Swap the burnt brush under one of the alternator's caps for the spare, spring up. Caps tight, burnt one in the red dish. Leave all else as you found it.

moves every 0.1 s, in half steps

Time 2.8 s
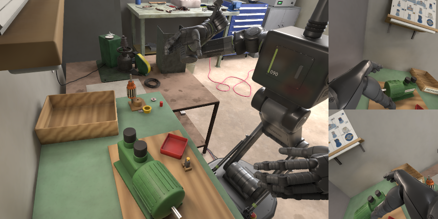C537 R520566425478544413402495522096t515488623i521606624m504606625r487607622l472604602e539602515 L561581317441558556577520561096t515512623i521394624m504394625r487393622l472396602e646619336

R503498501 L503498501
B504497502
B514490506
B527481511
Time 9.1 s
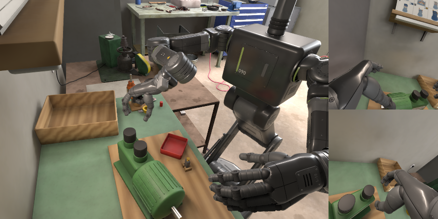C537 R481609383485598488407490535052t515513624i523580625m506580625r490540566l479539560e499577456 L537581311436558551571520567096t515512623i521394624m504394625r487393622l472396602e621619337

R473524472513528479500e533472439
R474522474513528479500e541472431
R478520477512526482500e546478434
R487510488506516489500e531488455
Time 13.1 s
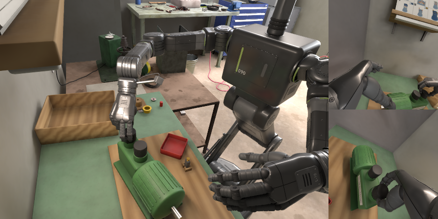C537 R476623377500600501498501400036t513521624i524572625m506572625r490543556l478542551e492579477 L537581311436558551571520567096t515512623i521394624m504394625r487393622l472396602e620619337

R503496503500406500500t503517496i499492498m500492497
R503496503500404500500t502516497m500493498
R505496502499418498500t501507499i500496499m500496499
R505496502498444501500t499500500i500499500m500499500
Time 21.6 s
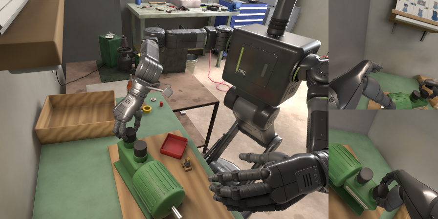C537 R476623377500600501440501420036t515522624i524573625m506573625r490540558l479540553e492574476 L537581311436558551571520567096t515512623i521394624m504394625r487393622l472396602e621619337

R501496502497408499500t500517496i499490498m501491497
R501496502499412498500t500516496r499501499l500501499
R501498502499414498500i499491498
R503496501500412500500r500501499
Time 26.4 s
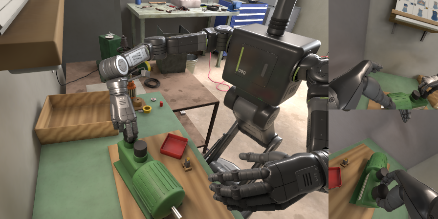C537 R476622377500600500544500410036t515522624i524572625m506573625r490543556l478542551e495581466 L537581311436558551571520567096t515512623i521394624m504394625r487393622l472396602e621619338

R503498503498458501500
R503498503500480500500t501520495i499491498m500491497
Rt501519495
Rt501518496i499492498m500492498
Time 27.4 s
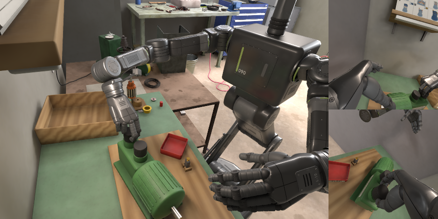C537 R477622377500600501560500420039t515519625i524572626m506573625r490543556l478542551e497580460 L537581311436558551571520567096t515512623i521394624m504394625r487393622l472396602e621619338

R500498504498546501500t500499500i500503500m500503501
R500498504500574500500t501497500i500504500m500504500
R500498504500590500500i500504500r500498504l501498502e477488572
R502496504498594501500m500502500r500499503l501497503
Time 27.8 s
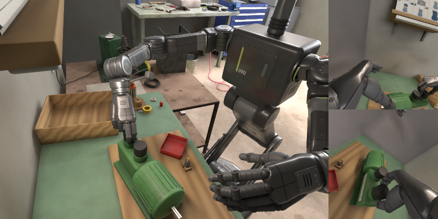C537 R476623377499600501518501402046t515516624i524576626m506577625r490543557l478541552e493580473 L537581311436558551571520567096t515512623i521394624m504394625r487393622l472396602e621619337

R503496501497590499500r500498506l500498505
R504496498497592499500r500499504
R502498499500592500500r500500504l500500502
R501498502500596500500r500500502l501500502
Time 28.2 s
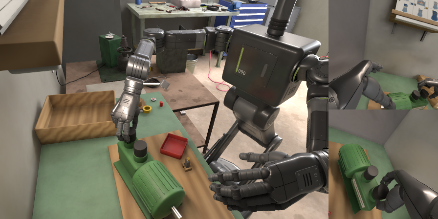C537 R477623377500600501457500410048t515515624i524578626m506578625r490541563l478539556e492575478 L537581311436558551571520567096t515512623i521394624m504394625r487393622l472396602e620619337

R501498502500604500500r500500502
R501498502500612500500r500500502l500500502
R502496499500620500500
R500496500500622500500r500499501l500500502
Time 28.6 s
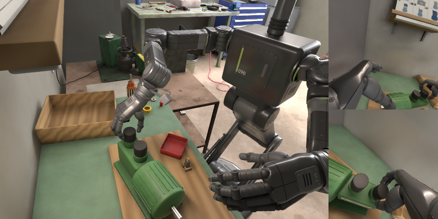C537 R476622377500600500407500463048t515515624i524578626m506578625r490541565l478539559e495573466 L537581311436558551571520567096t515512623i521394624m504394625r487393622l472396602e620619337

R501498502500624500500
R502498504501620502500e558502392
R502498504502610499500
R502498504502600499500
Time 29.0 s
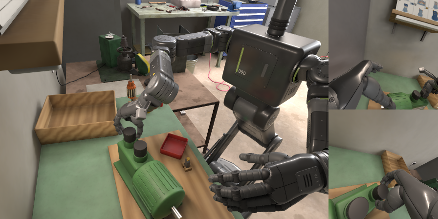C537 R476622376499600500409500542048t515515624i524578626m506578625r490540566l479539560e505574445 L537581311436558551571520567096t515512623i521394624m504394625r487393622l472396602e620619337

R504500505502588499500t500505500i500495500m500495500
R504500505500562500500
R502500506500532500500t500505500i500494500m500495500
R502498504500500500500t500505500i500499500m500499500
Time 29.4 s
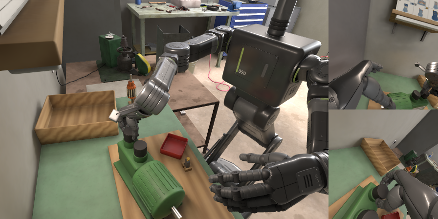C537 R476622376500600500436500577041t515519625i524574626m507575626r490540566l479539560e516575433 L537581311436558551571520567096t515512623i521394624m504394625r487393622l472396602e620619337

R502498504500470500500t500503499i500498499m500498499
R502498504500438500500t501517496i499490498m499491497r500500498l500501498e445496561
R500498504500414500500t502529491i498482496m499484495r500500497l501500497
R500498504500398500500t502533489i498481495m499483494l501500497
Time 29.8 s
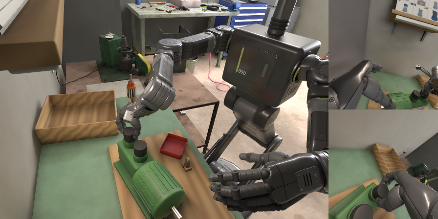C537 R476622376500600500414499551036t516521624i524572625m506573625r491540564l479539558e507574443 L537581311436558551571520567096t515512623i521394624m504394625r487393622l472396602e620619337

R502498504499386498500t502532490m500484495r500500497l501501497e436492604
R502498504499380498500t501530491i498484496m500486496r500500497l501500497
R502498504499380498500t501527492i498485497m500487496l500500498
R502498504500380500500t500524493i498487497m500489496r499500497l500500498e465506594
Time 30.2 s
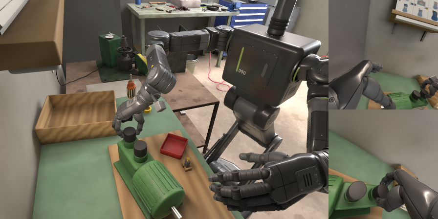C537 R476622377500600501404500473036t516521624i524572625m506572625r491540560l479539555e496574463 L537581311436558551571520567096t515512623i521394624m504394625r487393622l472396602e621619338

R502498504499380498500t500520495i499489498m500490497l500500498
R502498504499388498500t499518496i499490498m500491498r500501497l500501498e483502565
R501498502497398499500t500516497r500501498l500501498
R501498502497408499500t500515497i499490498m500491498
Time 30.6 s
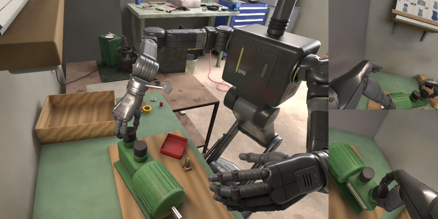C537 R477622377500600501450501413037t515521624i524572626m506573625r490541557l479540552e492574477 L537581311436558551571520567096t515512623i521394624m504394625r487393622l472396602e621619337

R501498502499412498500t500515497i499491498m500492498r500501499l500501499
R501498502499410498500t500514497r500502499
R501498502499410498500l500501499
R501498502499408498500t501515496
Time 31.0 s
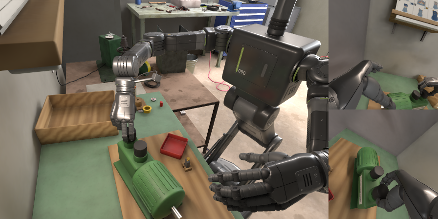C537 R476622377500600501502501400037t515521624i524572625m506573625r490542556l478541551e493579475 L537581311436558551571520567096t515512623i521394624m504394625r487393622l472396602e621619337

R501498502500406500500t501513497i499493498m500494498e524504421
R501498502498424501500t500505499i500497499m500498499
R502498504498450501500t500500501i500501500m500501500l500500501
R502498504498486501500t499499500i500502500m500502500
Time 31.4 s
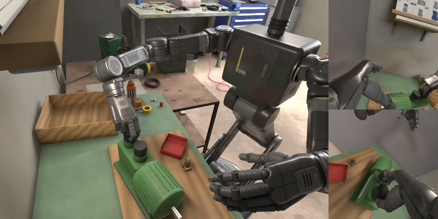C537 R476622377500600500557500418039t515519624i524572625m506573625r490542556l478542551e497580462 L537581311436558551571520567096t515512623i521394624m504394625r487393622l472396602e621619337

R502498504501516502500t500499500i500502500m500502500
R500498504501550502500t500499499i500503500m500503500
R499498503500578500500t500496500i500505500m500505500r500499501l501499501e477496570
R501498502500592500500t500497500m500503500r500497503l500500502
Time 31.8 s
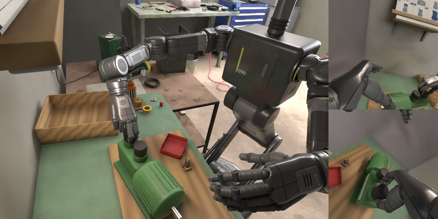C537 R476622377500600501532501405045t515517624i524576625m506577625r490542556l478542552e494580470 L537581311436558551571520567096t515512623i521394624m504394625r487393622l472396602e621619337

R503496503498592501500i500502500r500498507l501498504
R503496501498588501500l500499504
R503498501497588499500r500500503l501498505
R503498501499590498500r500500502
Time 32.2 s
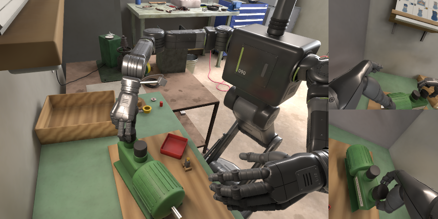C537 R477622377500600500471500404048t515515624i524578625m506578625r490540563l478540557e492575478 L537581311436558551571520567096t515512623i521394624m504394625r487393622l472396602e621619337

R501498502500594500500r500500502
R500498500500604500500r500500502l500500501
R500496500500614500500r500500502l500500501
R501496502500622500500t500501500e528492409
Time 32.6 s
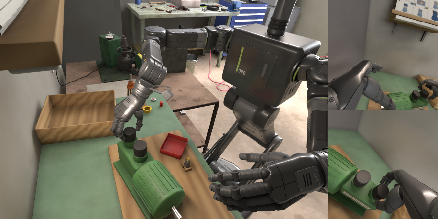C537 R476622377500600500416500446048t515515624i524578625m506578625r490540565l479539559e494572470 L537581311436558551571520567096t515512623i521394624m504394625r487393622l472396602e620619337

R501498502500624500500
R501498502501624502500e550498389
R503498501503620501500
R503496503502610499500
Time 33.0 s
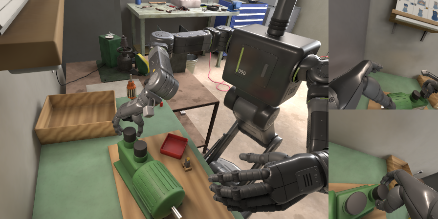C537 R476622377500600500401500517048t515516624i524578625m506578625r490540566l479539560e502572450 L537581311436558551571520567096t515512623i521394624m504394625r487393622l472396602e620619337

R504500505499598498500
R502500506500584500500t500504500i500496500m500496500
R502500506502560499500t500505500i500490500m500490500
R502498506502532499500t500505500i500495500m500495500
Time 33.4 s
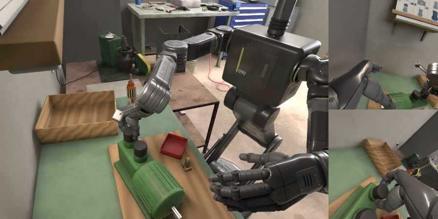C537 R476622377500600500432500573043t515518624i524576625m506576625r490540566l479539560e515574434 L537581311436558551571520567096t515512623i521394624m504394625r487393622l472396602e620619337

R502498504500500500500t500504500i499501500m501500500
R501498502498470501500t501511498i499495499m500494498r500500499l500500499e470494527
R502498504500436500500t502526493i498485497m499485495r500500497l500500498
R500496504500414500500t504538486i498477494m499478492l501500497
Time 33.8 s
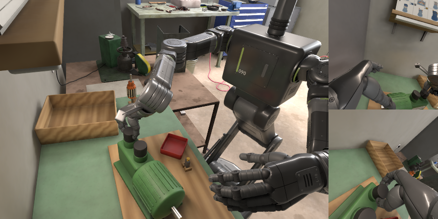C537 R476622377500600500423500564036t515522624i524573625m506573625r490540565l479539559e511573438 L537581311436558551571520567096t515512623i521394624m504394625r487393622l472396602e620619337

R500496504500396500500t504538485r500500497
R501496502499386498500t503538485i497478494m500479492r500500497l501501497e438488601
R501496502499382498500t503536487i497481495m500482493r500500497
R501494502499378498500t502532489i498482495m500483494r500500497l500500498e454494605
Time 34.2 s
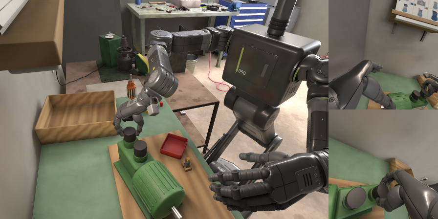C537 R476622377500600501400500494035t516522624i524572625m506571625r491540561l479540555e498571458 L537581311436558551571520567096t515512623i521394624m504394625r487393622l472396602e620619337

R503494501497378499500t501528491i498485496m500485495r500500497l500500498
R503494503498380501500t500524493i498487497m500487496l500500498
R503494503498390501500t500521495i498489498m499489497r499501498l500501498e483504565
R503494501500400500500t500518496i498489498m499489497
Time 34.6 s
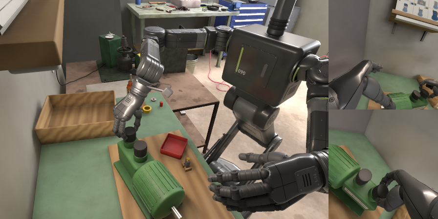C537 R476622377500600501437500423035t515522624i524572626m506572626r490540558l479540553e492573475 L537581311436558551571520567096t515512623i521394624m504394625r487393622l472396602e620619337

R503494501499410498500t500517496m500489497l500501499
R503494501499412498500t500516496i499490498m501490497r500501499l500501499
R502494504499414498500t500518496i499490498
R503494501499412498500t500520495i499488497m500488496r500502499l500501499
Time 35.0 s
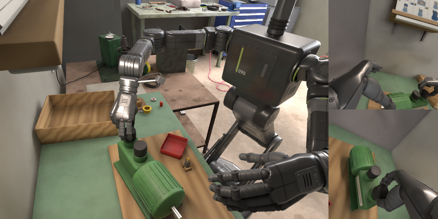C537 R476622377500600501492501400036t515521624i524572626m506572626r490541557l478541551e492576477 L537581311436558551571520567096t515512623i521394624m504394625r487393622l472396602e621619337

R503492501499408498500t501521495
R503492503500406500500
R503492503498422501500t501522494
R503492503498448501500
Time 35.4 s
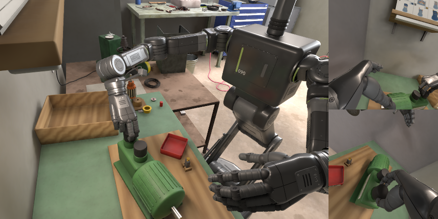C537 R476622377500600500551500414036t515521624i524571625m506571626r490543556l478542551e496580465 L537581311436558551571520567096t515512623i521394624m504394625r487393622l472396602e621619337

R503492503500474500500
hold
hold
hold
R503496503t500514497i499493499m500493498
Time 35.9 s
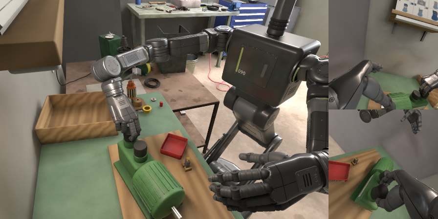C537 R476622377500600500560500420036t515521624i524571625m506571626r490543556l478542551e497580460 L537581311436558551571520567096t515512623i521394624m504394625r487393622l472396602e621619337

R503498503500502500500t500502500i500499500m500499500
R502500504500512500500t500499500i500501500m500501500
R502500504500528500500t500499500i500502500m500502500
R500500504501556502500t501499500i500502500m500502500
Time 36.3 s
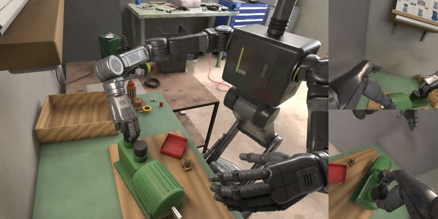C537 R476622376500600500549500413040t513518625i525573626m506573626r490543556l478542551e496580463 L537581311436558551571520567096t515512623i521394624m504394625r487393622l472396602e621619337

R500500504500580500500t501499500i500503500m500503500e476492574
R502500504498592501500t502496500i500505500m500505500r500499502l500499502
R502498504498592501500t501497500r500499504l500499503
R503498503499590498500i499502500r500497505l501498506
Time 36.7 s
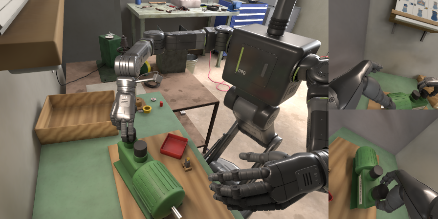C537 R476622377499600501490501401048t515515625i525578626m506578626r490541559l478541553e492577477 L537581311436558551571520567096t515512623i521394624m504394625r487393622l472396602e621619337

R503498501499592498500r500499506l500499504
R502498499500592500500t500501500l500500503
R500496500498596501500r500501503l500500502
R501496502500606500500m500500499r500500502
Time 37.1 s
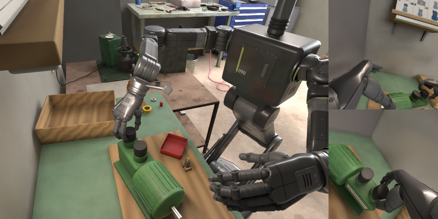C537 R476622377500600500432500427048t515516625i524578626m506579626r490541564l478540558e492572476 L537581311436558551571520567096t515512623i521394624m504394625r487393622l472396602e621619337

R501498502500616500500r500500502
R502498499500620500500l501500501
R500498500500622500500r500500501
R501498502500624500500l500499501e552502388
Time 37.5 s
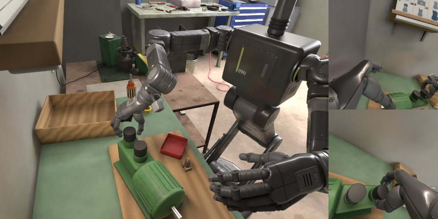C537 R476622376500600499400500500048t515516625i524578626m506578625r490540566l479540559e497572459 L537581311436558551571520567096t515512623i521394624m504394625r487393622l472396602e620619337

R502498504502620499500l500499501
R502498506502610499500
R502500506502600499500t500501500i500499500
R502500506502578499500t500505500i500494500m500494500
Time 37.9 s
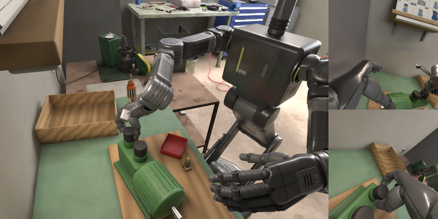C537 R476622376500600500426500567047t515516625i524577626m506578625r490540566l479539560e510573439 L537581311436558551571520567096t515512623i521394624m504394625r487393622l472396602e621619337

R504498505502554499500m500490500
R502498506500522500500t500505500i500494500m500495500
R502498504500492500500t500505500i500499500m500501500
R502498504500458500500t500510498i499494499m500495498r500500499l500500499
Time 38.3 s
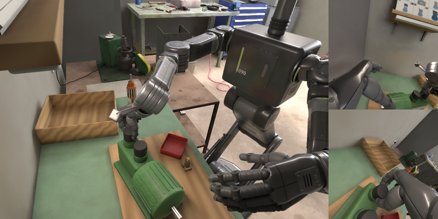C537 R476622376500600500433500574038t516520625i524574626m506574625r490540566l479539560e516574433 L537581311436558551571520567096t515512623i521394624m504394625r487393622l472396602e620619337

R502498504500428500500t501525493i498487497m500487496r500500497l501500498e438492566
R500498504500408500500t503537486i498479494m499480493l501500497
R500496504499394498500t503535487r500500497
R500496504499386498500t502535487i498479494r500500497l501500497e439490605
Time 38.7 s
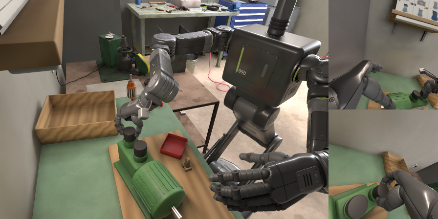C537 R476622377500600501404500529035t516522624i524572625m505572625r490540563l479539557e503573449 L537581311436558551571520567096t515512623i521394624m504394625r487393622l472396602e620619337

R502496504497380499500t502533488i498481495m501483494r500500497
R501494502498378501500t501530490i498482496m501484495r500500497l500500498
R501494502500376500500t500527491i498484496m500486495r500500497l500500498e468504595
R501494502499380498500t500524493i498486497m500487496l500500498
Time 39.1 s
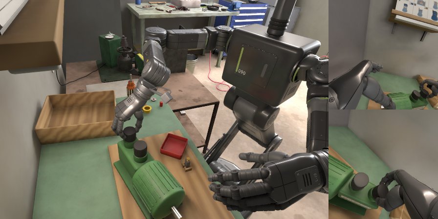C537 R476622377500600501414500449035t516522624i525572626m506572625r490540560l479539554e494572469 L537581311436558551572520567096t515512623i521394624m504394625r487393622l472396602e620619337

R501494502497390499500t500521494i498487497m500489497r500501498l500501498e486502560
R501494502497404499500t500519495i498488497m500490497
R503492501497408499500t500517496i498489498r499501498l500501499
R501494502499410498500r499501499l500501499
